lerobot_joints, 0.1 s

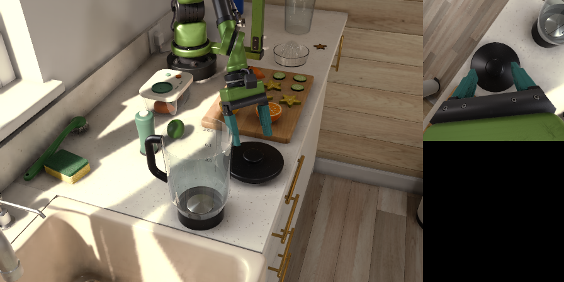R joints -35 31 3 102 3 23 157, 413 332 86, 32 34 -88, 73 -69 0, 75. Camera 1209 553 689, -74 -30 -60, -36 93 -2
{"j1.pos": -34.9, "j2.pos": 30.8, "j3.pos": 2.7, "j4.pos": 101.9, "j5.pos": 3.2, "j6.pos": 23.1, "j7.pos": 156.6, "grip.pos": 80}

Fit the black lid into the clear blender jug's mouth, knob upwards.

{"j1.pos": -34.6, "j2.pos": 31.4, "j3.pos": 3.0, "j4.pos": 101.8, "j5.pos": 3.6, "j6.pos": 22.1, "j7.pos": 156.4, "grip.pos": 80}
